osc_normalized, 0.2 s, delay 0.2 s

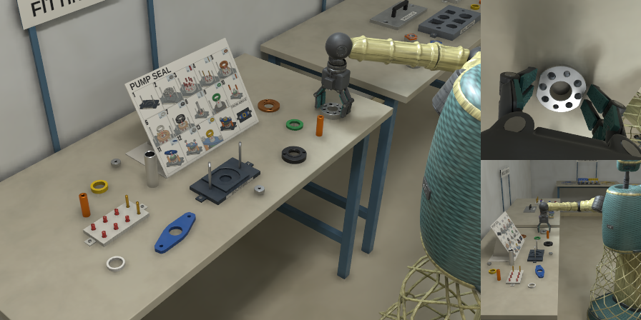R 334 -669 23, 0 0 -100, -79 61 0, 89. Base. Camera 632 1157 1112, 1 -81 -58, -100 -1 0

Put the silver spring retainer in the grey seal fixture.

[0.000, 0.000, 0.000, 0.000, 0.000, 0.000, -0.23, 0.000, 0.000, 0.000]
